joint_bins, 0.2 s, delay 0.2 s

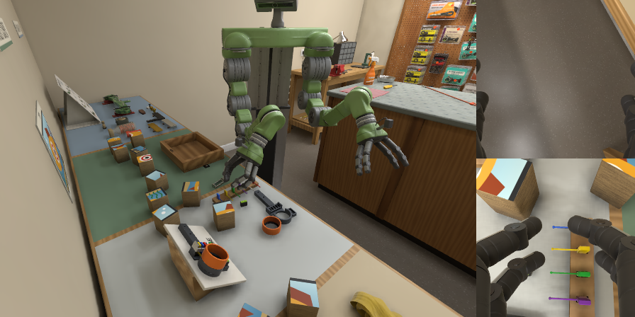R joints -10 14 32 82 93 130 -91, 621 -260 966, 39 -56 -74, -82 -57 0, 22, tips 18 -19 147, 18 19 147, -18 46 147, -18 -19 147. L joints 0 -9 75 62 142 100 -113, 663 229 1021, 70 12 -71, 17 -98 0, 126, tips 18 74 147, 18 -74 147, -18 -74 147, -18 74 147. Torso joints 656. Base. Camera 1262 -306 1430, -86 8 -50, 10 100 0

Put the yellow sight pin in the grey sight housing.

130 123 130 133 126 127 128 45 128 128 128 128 128 128 128 123 128 128 128 128 128 128 128 128 128 128 128 255 128 128 128 128 128 128 128 128 128 128 128 128 128 128 128 128
